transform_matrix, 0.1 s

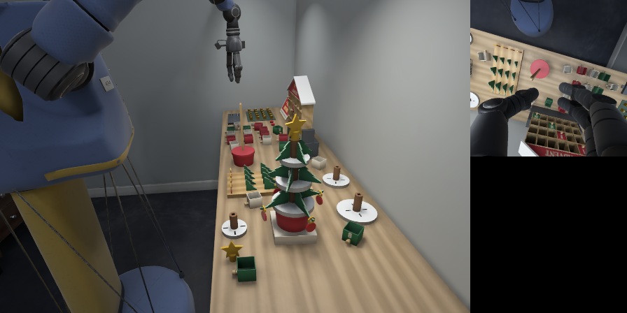R 640 259 419, 0 0 -100, 0 100 0, 36, tips 0 -30 177, 15 28 178, -15 28 178. Base. Camera 359 -967 611, 18 88 -43, 97 -23 -6
matrix: -1.000 -0.001 0.002 0.640 -0.001 1.000 -0.004 0.259 -0.002 -0.004 -1.000 0.419; gripper: 0.036; thumb: 0.000 -0.030 0.177; index: 0.015 0.028 0.178; middle: -0.015 0.028 0.178
base: 0.000 0.000 0.000

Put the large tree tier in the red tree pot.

matrix: -1.000 0.000 -0.002 0.645 0.000 1.000 0.001 0.257 0.002 0.001 -1.000 0.417
base: -0.002 0.001 0.005
